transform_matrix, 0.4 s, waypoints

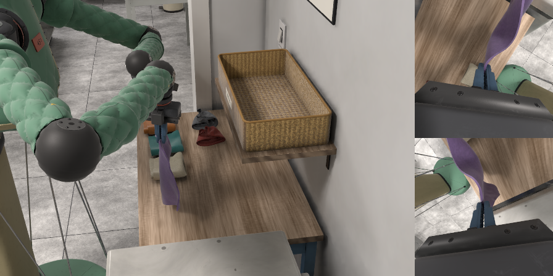R 495 -249 1093, -4 9 -100, 96 -28 -7, 4. L 496 -67 1040, 24 -32 -92, -94 -31 -14, 3. Base. Camera 495 -1550 1871, 9 85 -52, 99 -12 -3
right matrix: 0.287 0.957 -0.045 0.495 0.955 -0.283 0.086 -0.249 0.070 -0.068 -0.995 1.093; gripper: 0.004
left matrix: 0.244 -0.940 0.238 0.496 -0.895 -0.313 -0.318 -0.067 0.374 -0.135 -0.918 1.040; gripper: 0.003
base: 0.000 0.000 0.000

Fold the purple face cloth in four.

right matrix: 0.134 0.991 -0.017 0.482 0.983 -0.130 0.131 -0.269 0.127 -0.034 -0.991 1.073; gripper: 0.000
left matrix: 0.129 -0.985 0.114 0.482 -0.960 -0.153 -0.234 -0.077 0.248 -0.079 -0.966 1.046; gripper: 0.005
